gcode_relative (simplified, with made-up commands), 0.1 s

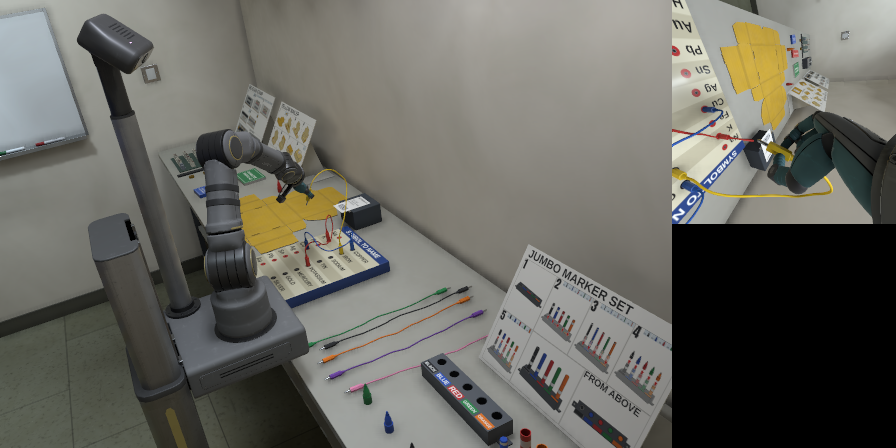R 411 412 245, 60 0 -80, -2 100 -1, 2, tips 15 28 90, 16 47 92, 6 38 53. Base. Camera -114 -1189 981, 31 84 -45, 90 -41 -14

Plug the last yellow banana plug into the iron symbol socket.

G91 G1 X3.2 Y8.4 Z-21.9 A-0.4 B-3.2 C-1.9 S0.2
